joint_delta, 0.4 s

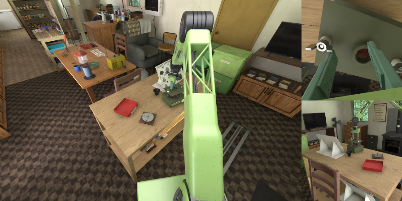R joints 10 50 91 0 39 -64, 929 -155 186, 0 0 -100, 81 -59 0, 54. Torso joints 816. Base. Head -8 43. Camera 22 183 892, 72 -10 -68, -14 -99 0

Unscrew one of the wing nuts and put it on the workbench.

R479508476500512593499 E499500
